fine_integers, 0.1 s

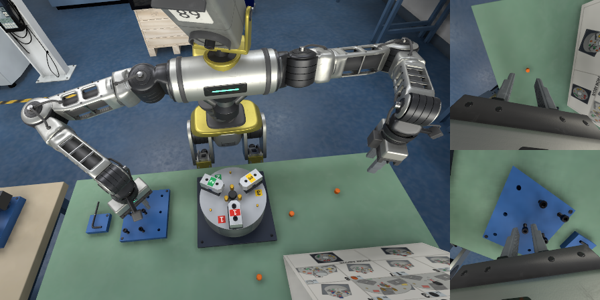R 306 -309 51, 0 0 -100, 69 -72 0, 25. L 289 400 181, 0 0 -100, 93 -36 0, 42. Base. Camera 610 -21 757, -59 0 -81, 9 99 -6
30567,-30870,5109,-29172,-11658,36,2527,28910,40010,18123,-25908,-17702,11,4181,0,0,0

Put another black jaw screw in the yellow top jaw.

30566,-30870,5109,-29172,-11662,38,27,28908,40012,18122,-25934,-17678,11,4181,-19,1,-2
